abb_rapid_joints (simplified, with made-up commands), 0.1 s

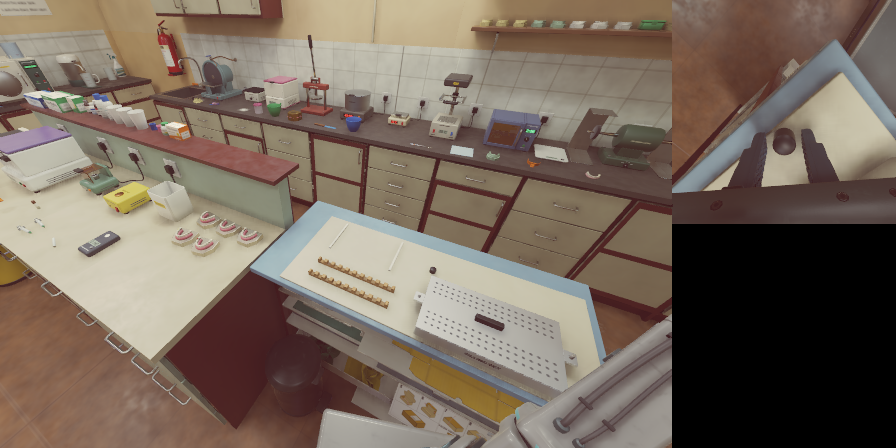R joints 53 42 -5 104 6 35 -96, 342 -427 23, 0 0 -100, -57 82 0, 34. Torso joints 553. Base. Camera 7 165 724, 75 14 -64, 18 -98 0
MoveAbsJ [52.8,41.7,-5.0,103.6,6.1,34.8,-96.3], v10, fine, tool0;
g_MoveTo 33.8;
Set_torso [553.0];
Set_base [0.0,0.0,0.0];

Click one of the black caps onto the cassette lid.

MoveAbsJ [52.8,41.8,-5.0,103.6,6.1,34.9,-96.3], v10, fine, tool0;
g_MoveTo 0.0;
